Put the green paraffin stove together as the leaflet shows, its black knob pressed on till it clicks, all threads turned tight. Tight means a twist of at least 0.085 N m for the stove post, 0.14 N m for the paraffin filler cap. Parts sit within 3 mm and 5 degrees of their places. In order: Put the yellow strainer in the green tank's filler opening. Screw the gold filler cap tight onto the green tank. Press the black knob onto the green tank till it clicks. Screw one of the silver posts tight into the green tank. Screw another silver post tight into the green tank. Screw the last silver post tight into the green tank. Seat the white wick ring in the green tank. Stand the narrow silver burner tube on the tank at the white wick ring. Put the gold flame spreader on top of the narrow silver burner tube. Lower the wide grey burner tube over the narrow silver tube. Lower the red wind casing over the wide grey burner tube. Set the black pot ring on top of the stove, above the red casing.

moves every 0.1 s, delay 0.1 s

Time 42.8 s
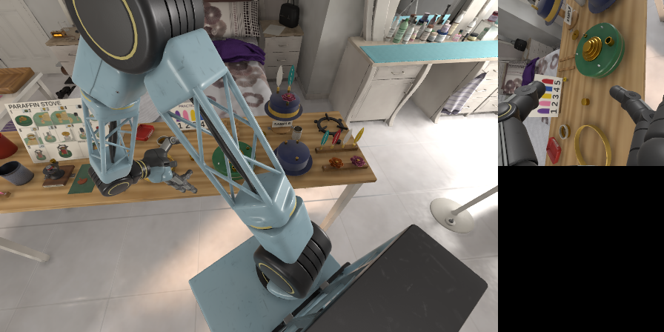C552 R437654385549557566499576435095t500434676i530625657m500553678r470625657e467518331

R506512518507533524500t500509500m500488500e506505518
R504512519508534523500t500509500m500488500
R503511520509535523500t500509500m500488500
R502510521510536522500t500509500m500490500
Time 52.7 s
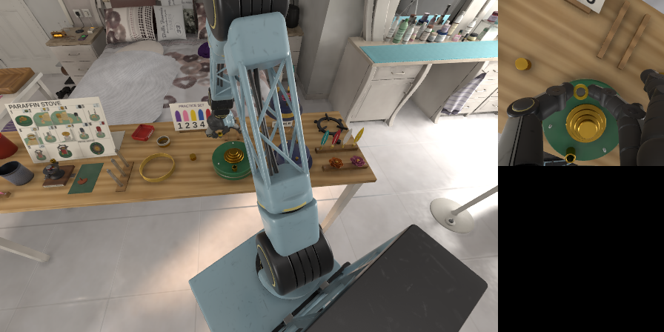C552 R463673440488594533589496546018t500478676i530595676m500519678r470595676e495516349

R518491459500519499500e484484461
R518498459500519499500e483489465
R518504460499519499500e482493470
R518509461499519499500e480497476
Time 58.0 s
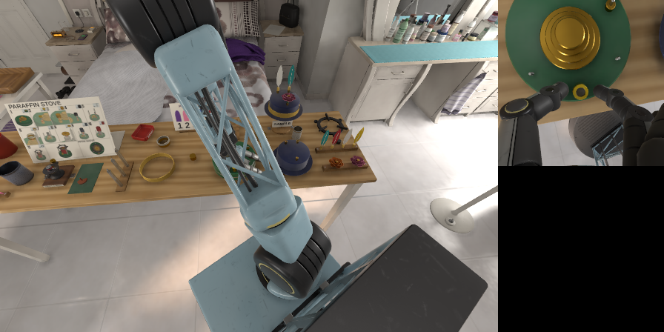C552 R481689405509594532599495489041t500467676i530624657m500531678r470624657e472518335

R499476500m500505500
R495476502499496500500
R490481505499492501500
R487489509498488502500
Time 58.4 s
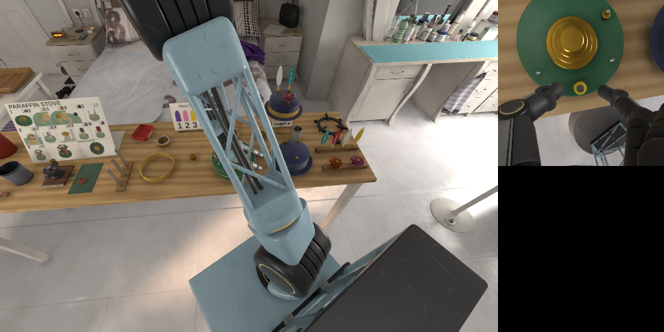C552 R479680405507595531600495493053t500461676i530624657m500537678r470624657e481512330

R485496510498485503500
R483499510499484503500
R478500512499480502500e522501518
R471500516500474501500e520503522
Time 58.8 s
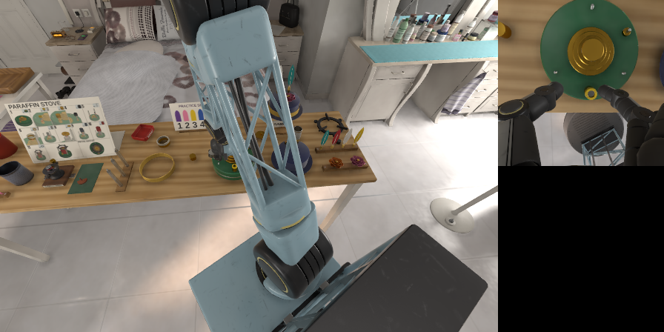C552 R472678409498595530599498515054t500460676i530624657m500537678r470624657e490511336

R466500519501470500500e520505525
R460500522502466498500e513508526
R455500524503462495500
R452503525503459492500
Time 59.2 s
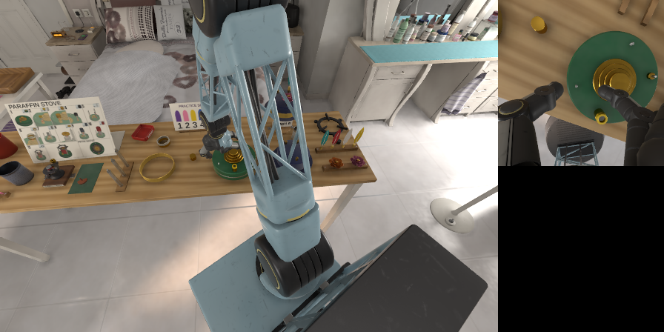C552 R457678417487595528582494557054t500460676i530624657m500537678r470624657e494514346

R452505526502459490500
R454510526499460488500
R455515525496460487500
R460521523493463487500
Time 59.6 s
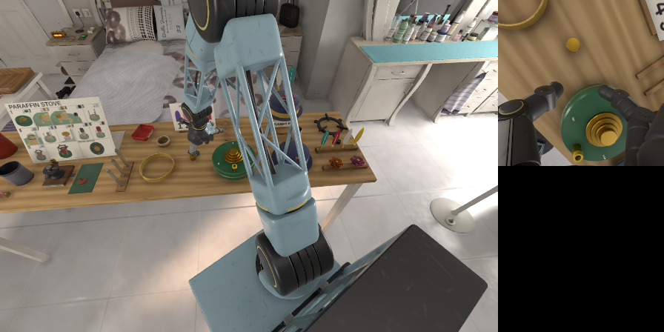C552 R437681427488597521535485592054t500460676i530624657m500537678r470624657e491525361

R466524520491467489500
R474523514492475492500
R482520510494483494500
R490513505497491497500
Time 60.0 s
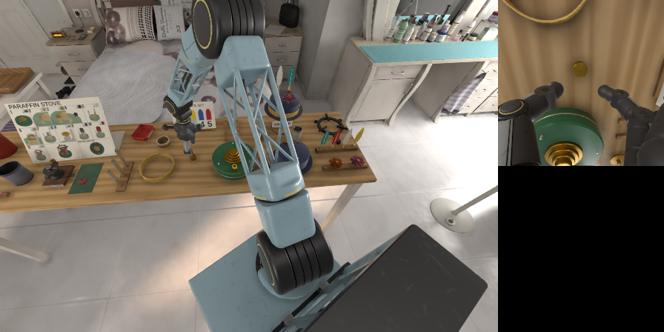C552 R424691433498600506491494599054t500460676i530624657m500537678r470624657e486541376

R495508501499496499500
R499504500
hold
hold
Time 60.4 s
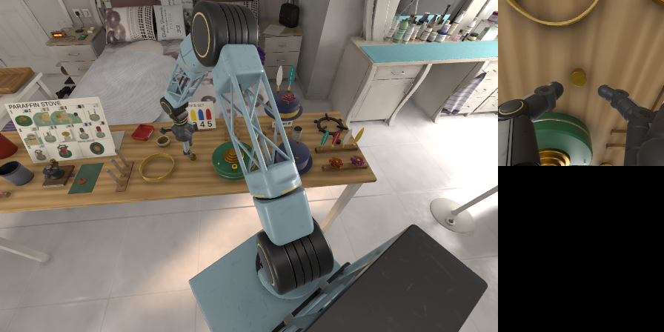C552 R422694435500600504485496599054t500460676i530624657m500537678r470624657e485543378

hold
R501507499
R502516498e500509508
R502527498e497515511
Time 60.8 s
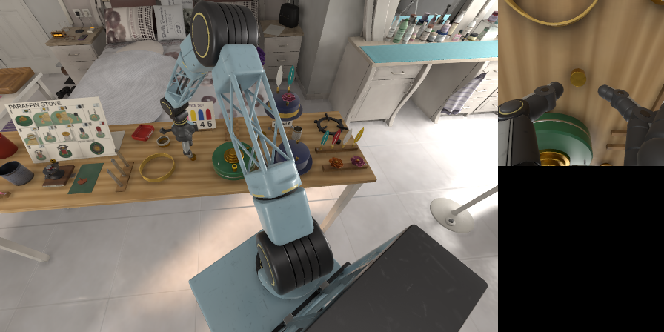C552 R422696434500600504485496599054t500460676i530624657m500537678r470624657e485545380

R502530499
R501524499
R500513500
R501505500
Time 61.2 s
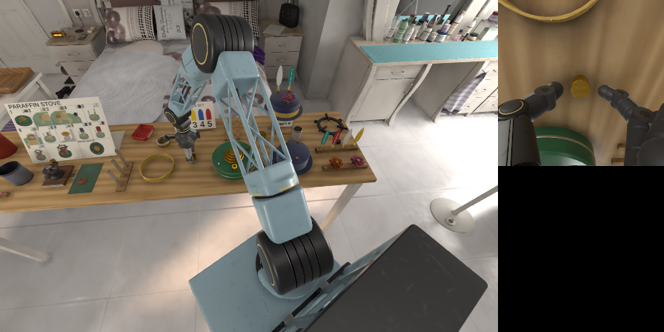C552 R423706434500600504485496599054t500460676i530624657m500537678r470624657e483550383

R500502500
hold
hold
Rt500502500m500499500
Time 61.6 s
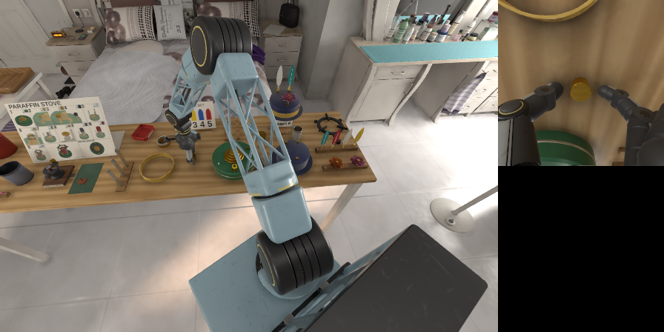C552 R423707434500600504485496599054t500460676i530624657m500537678r470624657e482550383

Rt500505500m500495500
hold
Rt500505500m500495500
Rt500505500m500495500
Rt500505500m500496500
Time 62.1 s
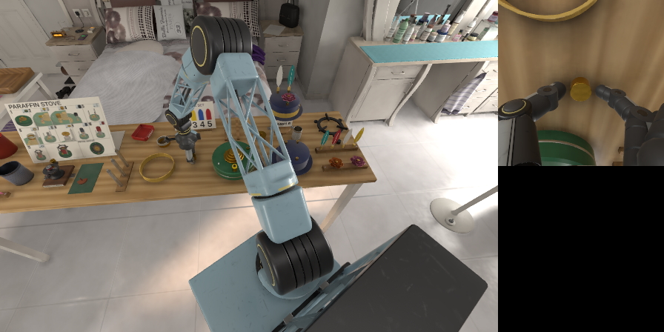C552 R423707434500600504485496599043t500466676i530624657m500532678r470624657e482550383

Rt500505500m500496500
Rt500505500m500496500
Rt500505500m500496500
Rt500505500m500496500
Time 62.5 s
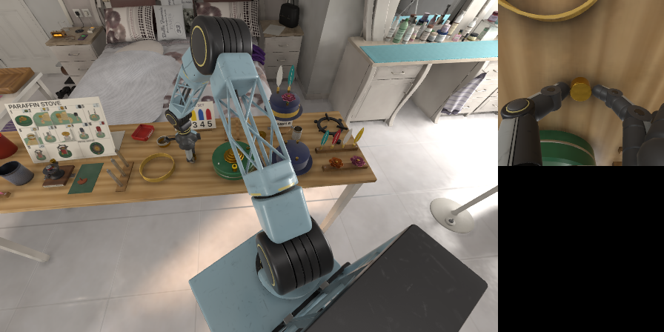C552 R423707434500600504485496599032t500471676i530624657m500527678r470624657e482550383

Rt500505500m500496500
Rt500501500m500500501
Rt500507498i500497502m500489497r500497502
Rt500513495i500493506m500478492r500493506
R500499500t500519492i500493506m500471487r500493506
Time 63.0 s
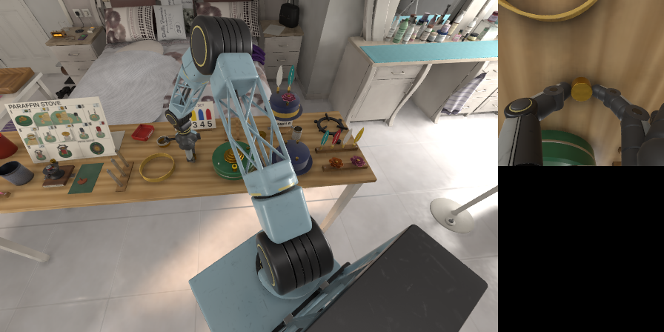C552 R423707434500600504485496599027t500474676i530622659m500524678r470622659e482550383

R500497500i500492506r500492506
R500493500t500519493i500492506m500471488r500492506
R500484500i500492506r500492506
R500476500i500492505r500492505
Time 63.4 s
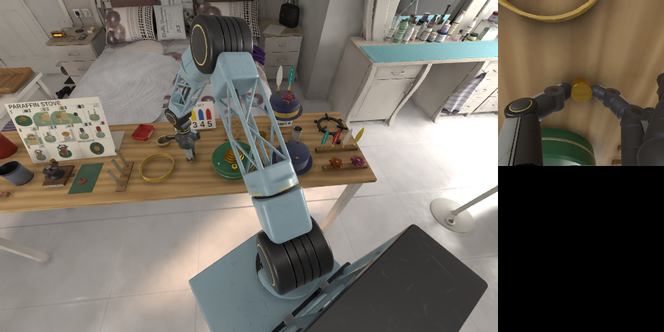C552 R423704434500600504485496599025t500475675i530612667m500524677r470612667e483548381

R500475500i500492505r500492505
R500480500i500492505r500492505
R500490500i500492505r500492505
Ri500492504r500492504
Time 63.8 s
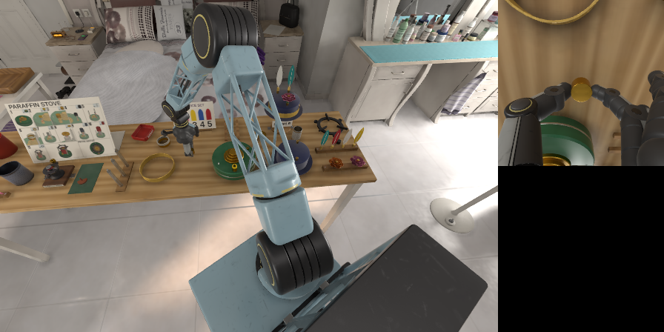C552 R423696434499600504485496599025t500475675i530603672m500524677r470603672e485544379

hold
R500499500
Ri500509495r500509495
Ri500511494r500511494
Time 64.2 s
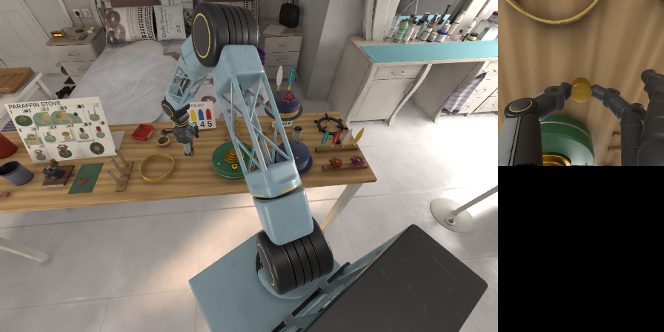C552 R423696434499600504485496599025t500475675i530599674m500524677r470599674e485544379

Ri500511494r500511494
Ri500511493r500511493
Ri500511493r500511493
Ri500511492r500511492
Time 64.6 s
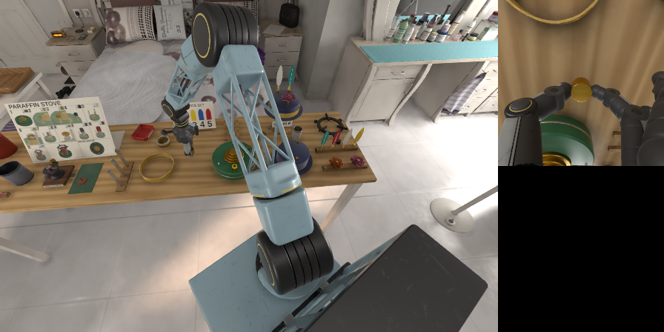C552 R423696434500600504485496599025t500475675i530614666m500524677r470614666e485544379

Ri500508493r500508493
hold
hold
hold
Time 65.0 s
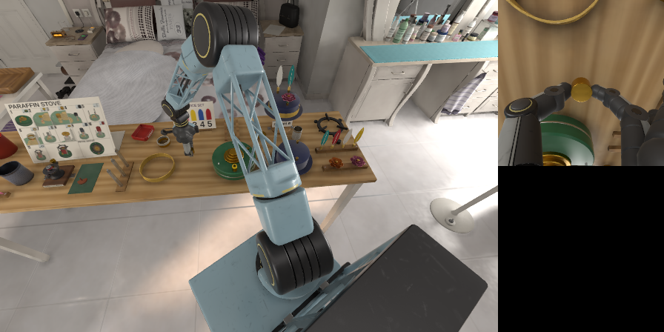C552 R423696434500600504485496599025t500475675i530621659m500524677r470621659e485544379

R502498499500495500500
R505495497500488500500
R510489495500479500500
R513485493500470500500
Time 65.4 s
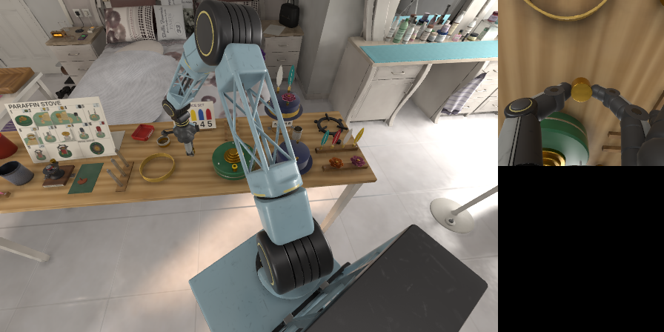C552 R425694433499600504469496595025t500475675i530621659m500524677r470622659e489542379

R517482492500462500500e536490503
R519480491499457500500
R520478491499455500500
R519479490500455500500
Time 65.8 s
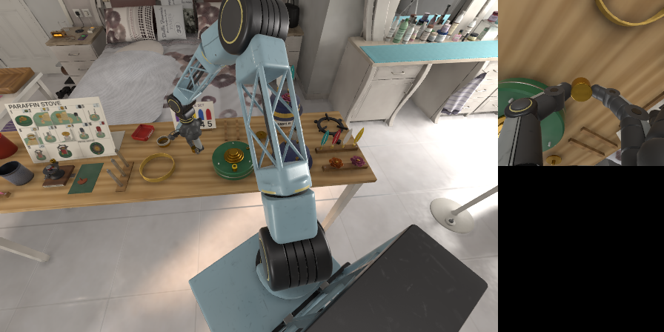C552 R432686429497600503421496561025t500475675i530622659m500524677r470622659e504537379

R520481490500455500500
R522484489499454500500e542498502
R524488488499453500500e543501503
R525492488500453500500e541503503
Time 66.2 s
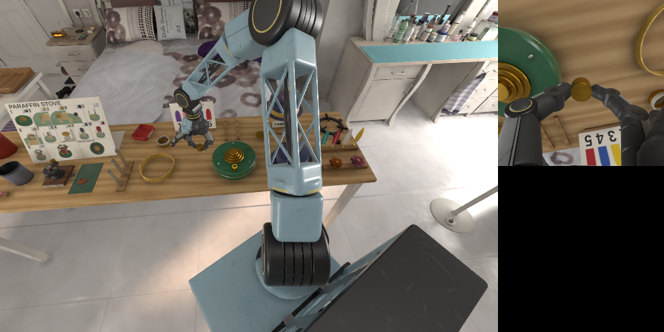C552 R441678425496600500400496498025t500475675i530622659m500524677r470622659e521535379

R526495486500453500500e539504503
R527498486499454500500e539506503
R528500486499454500500e538508503
R527501486500453500500e538510502
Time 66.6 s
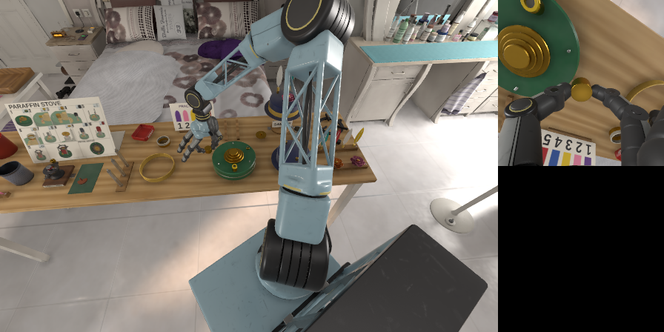C552 R453677419496600498423496436025t500475675i530622659m500524677r470622659e538537380

R527501485500453500500e537510502
R528500486500453500500e537511501
R528500486500453500500e536511499
R528500485500453499500e535512498
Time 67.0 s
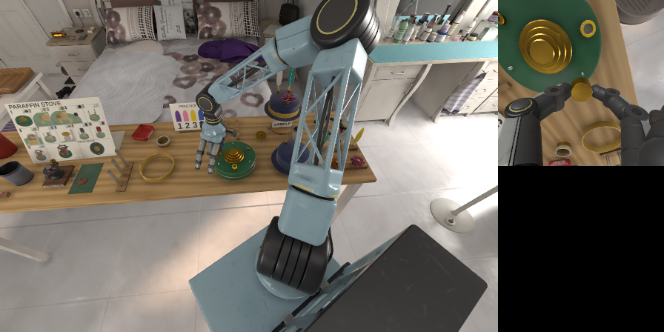C552 R464677414498600496481496402025t500475675i530622659m500524677r470622659e553541380

R527500485499454499500
R526501486499455500500
R525504487499458500500
R522505489500463500500
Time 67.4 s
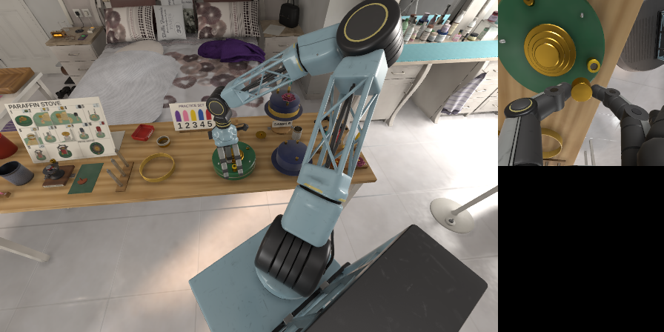C552 R475678408501600496545496411025t500475675i530622659m500524677r470622659e567546379

R516506492500473500500e518511499
R510507494500483499500e512510502
R504507497500491499500e504507503
R501505499e500503502
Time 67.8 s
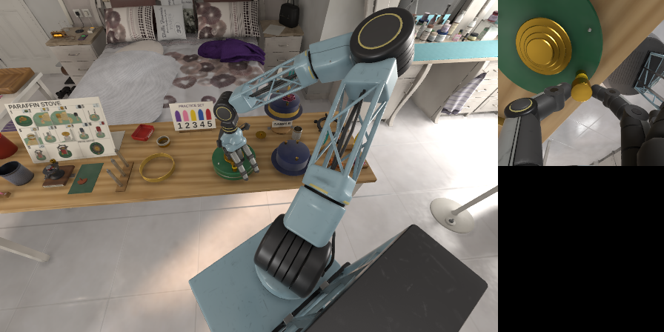C552 R480680405503600497569496428025t500475675i530622659m500524677r470622659e573550379

R500503499e500501501
Re500500501
R500500500
hold
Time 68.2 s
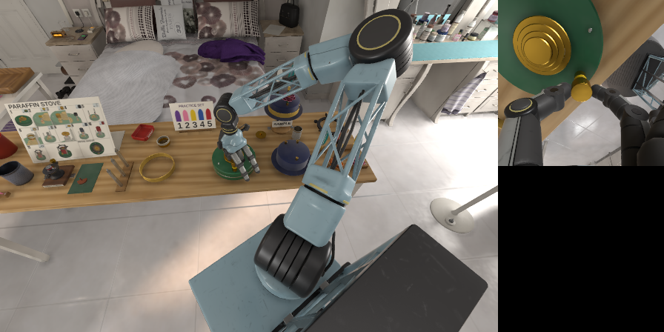C552 R481681406503600496569495428025t500475675i530622659m500524677r470622659e573550380

R500501500
R500503499
R500506499
R500509500
R500511500
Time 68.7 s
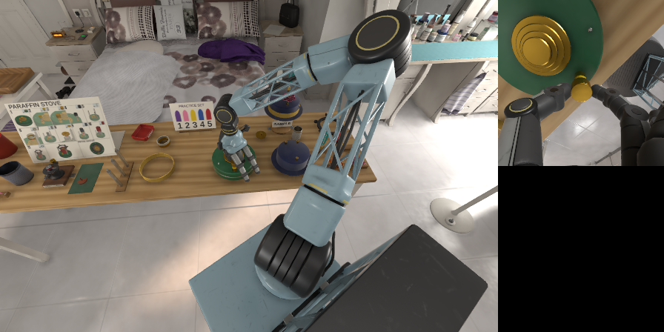C552 R481683405503600496569495428025t500475675i530622659m500524677r470622659e572551381

R500511500
R500510500
R500508500
R500506500
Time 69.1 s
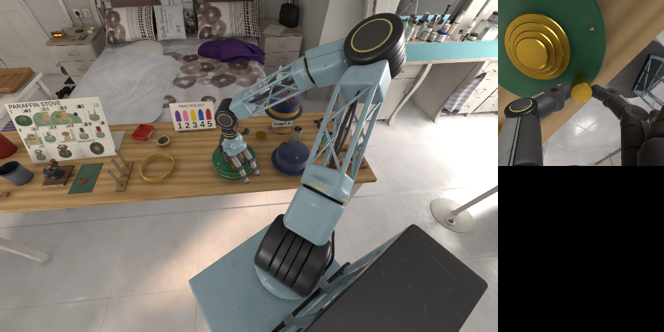C552 R481688405503600496569495428025t500475675i530622659m500524677r470622659e571553383

hold
hold
R501500501500519500500
R501500501500538500500e491487495
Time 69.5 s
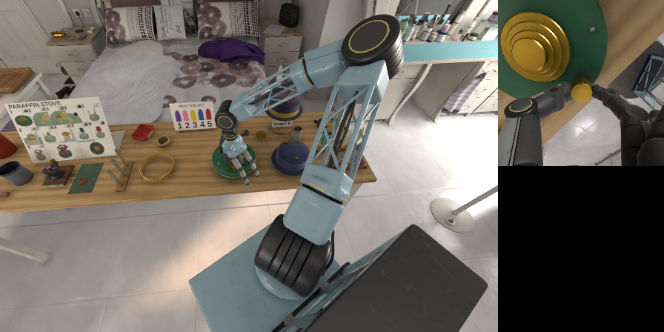C552 R481689405503600496567495426025t500475675i530622659m500524677r470622659e570552383

R501500501500548499500
R501500500500549500500e488483492
R502500500500549500500
R502500500500548500500
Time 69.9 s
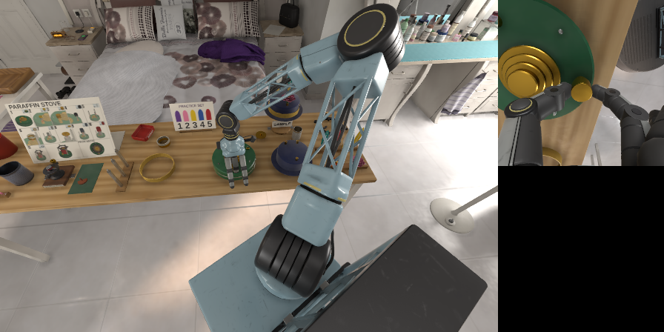C552 R481689405500600495506495400025t500475675i530622659m500524677r470622659e565545379

R501500500500548500500e483481490
R501500500500548500500
R501500499499548500500
R500500499499548500500
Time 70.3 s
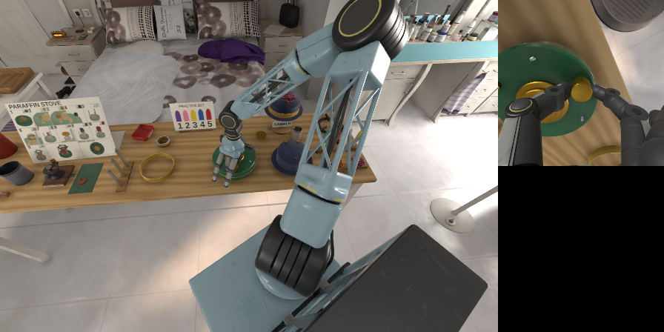C552 R481689406497600496441495420025t500475675i530622659m500524678r470622659e557537375

R500500499500548500500e476480488
R500500499500548500500
R500500498500548500500
R500500498500549500500
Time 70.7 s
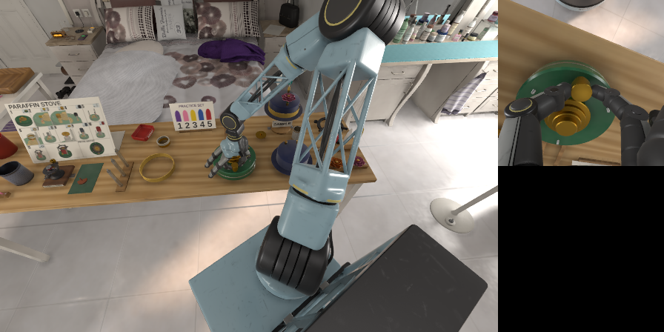C552 R481689405495600499403495477025t500475675i530622659m500524677r470622659e546528369

R500500498500549500500e469484488
R499500499500550500500
R499500499500550500500
R499500499500550500500
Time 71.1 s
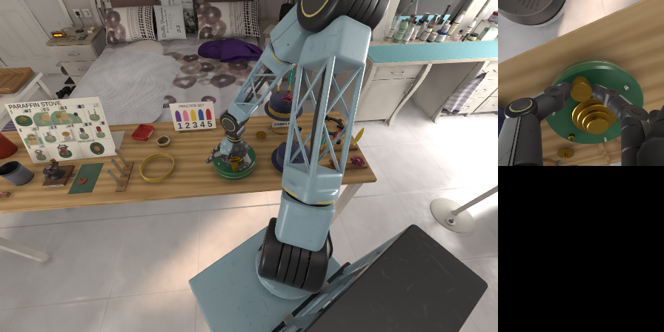C552 R481689405496600502412495547025t500475675i530622659m500524678r470622659e532522364

R499501499500551500500
R499500499499552500500e468493490
R499500499499552500500
R499501500500552500500e470496491
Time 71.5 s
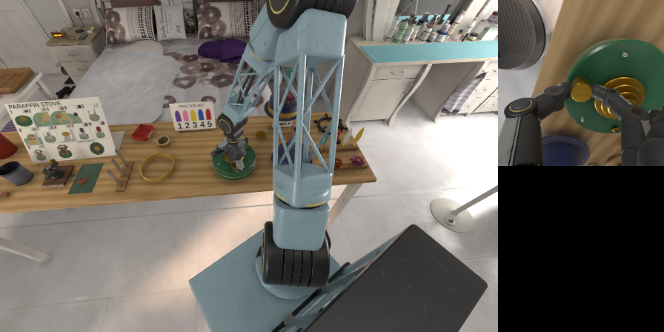C552 R481689405498600504467495594025t500475675i530622659m500524678r470622659e519518359

R499501500500553499500
R499500500500554499500
R499501501500555499500
R499501501500556500500e473500494
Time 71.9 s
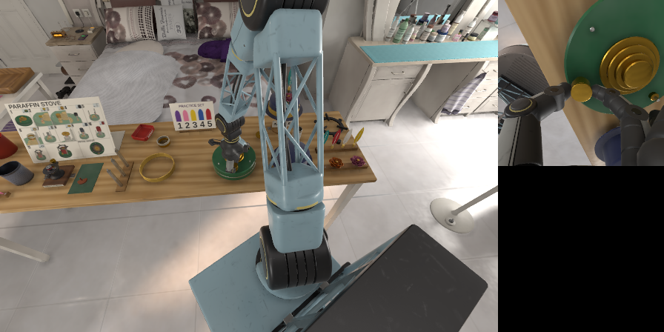C552 R481689405501600504534496594025t500475675i530622659m500524677r470622659e510517356

R500501502500558500500
R499501502500559500500
R499501502500559499500e475503495
R500501502500560499500
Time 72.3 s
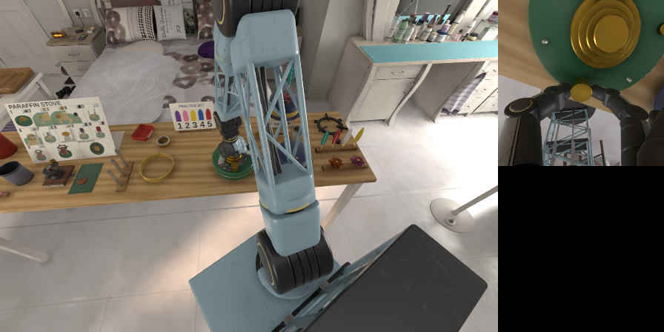C552 R481689405504600501596496528025t500475675i530622659m500524677r470622659e496518353

R501501502500560500500
R501501502500560500500
R501501501500559500500
R501501501500558500500e482505497
